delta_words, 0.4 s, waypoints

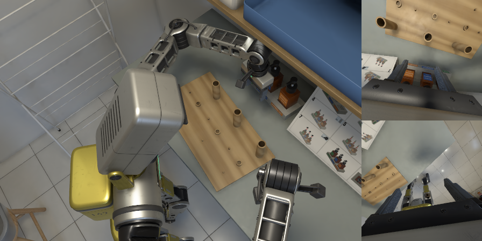R 113 840 202, 0 100 0, 12 0 -99, 110. L 134 1003 642, 0 100 0, -52 0 85, 69. Base. Camera 2049, -11 88 47, 99 13 0

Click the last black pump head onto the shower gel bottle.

done
